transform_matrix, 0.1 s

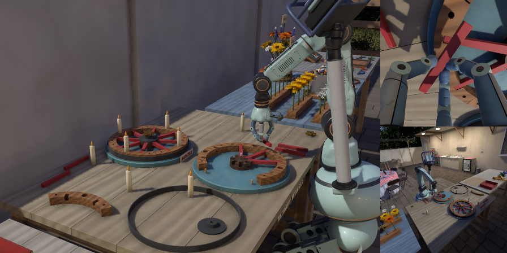R 253 84 94, -5 -5 -100, 68 73 -7, 11, tips 0 -18 147, 8 6 145, -9 7 144. Base. Camera -268 1702 753, 45 -83 -34, -88 -48 1
matrix: -0.732 0.679 -0.054 0.253 0.681 0.730 -0.049 0.084 0.006 -0.073 -0.997 0.094; gripper: 0.011; thumb: 0.000 -0.018 0.147; index: 0.008 0.006 0.145; middle: -0.009 0.007 0.144
base: 0.000 0.000 0.000

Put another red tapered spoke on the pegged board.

matrix: -0.809 0.583 -0.069 0.237 0.587 0.809 -0.039 0.143 0.034 -0.072 -0.997 0.100; gripper: 0.000; thumb: 0.000 -0.006 0.142; index: 0.010 -0.001 0.143; middle: -0.011 0.000 0.143
